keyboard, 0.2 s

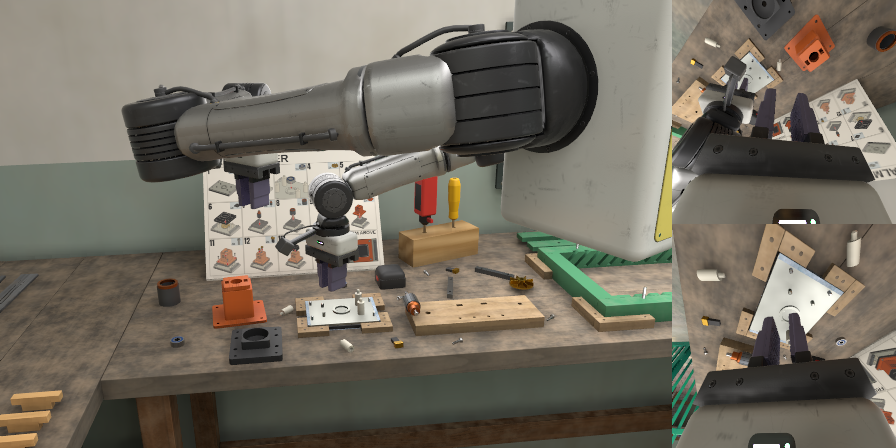R -19 475 1051, -1 100 0, -68 0 73, 15. L -159 304 1044, 0 100 0, -75 0 66, 22. Base. Camera 564, -1 32 95, 100 2 0

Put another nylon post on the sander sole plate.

B 0 0 1.4
